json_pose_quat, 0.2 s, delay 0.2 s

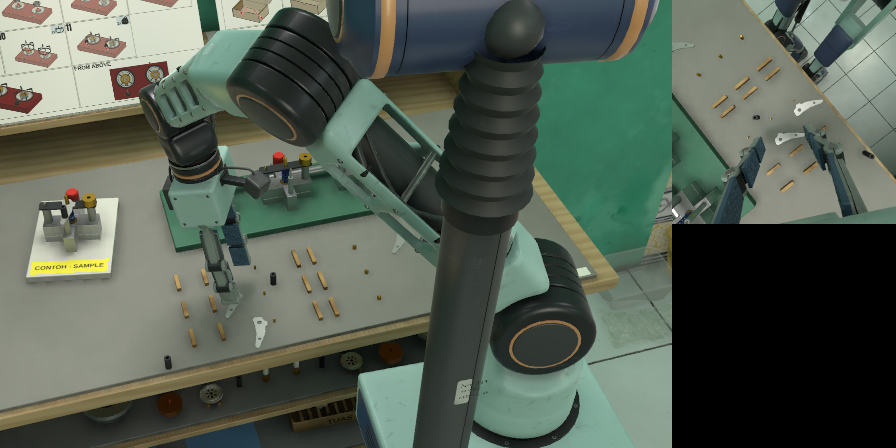R 359 269 67, -7 -19 -98, -94 35 0, 65. Camera -565 379 979, 72 -20 -66, -24 -97 2
{"arm": {"position": [0.359, 0.269, 0.067], "rotation": [0.084, 0.566, -0.818, 0.059], "gripper": 0.065}}

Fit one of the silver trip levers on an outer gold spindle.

{"arm": {"position": [0.351, 0.270, 0.049], "rotation": [0.087, 0.572, -0.813, 0.059]}}
